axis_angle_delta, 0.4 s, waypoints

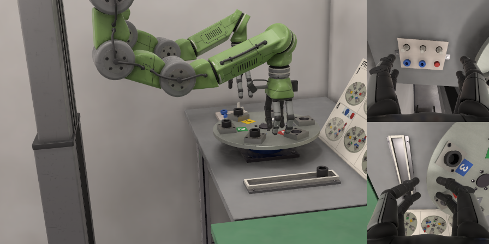R 525 -136 139, -1 0 -100, -1 100 0, 34, tips 18 -24 147, 18 25 147, -18 25 146, -18 -24 146. L 518 340 129, 0 0 -100, 6 -100 0, 126, tips 18 74 147, 18 -74 147, -18 -74 147, -18 74 147. Base. Camera 111 -1532 645, 9 94 -31, 99 -12 -6

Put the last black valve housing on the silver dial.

right position: 9.2 -8.7 -5.1; rotation: -0.35 -0.94 -0.04 0.4; gripper: 3.4; thumb: 0.0 0.0 0.0; index: 0.0 0.1 0.0; middle: 0.0 0.0 0.0; ring: 0.0 0.0 0.0
left position: 0.0 0.0 0.0
base: 0.0 0.0 0.0
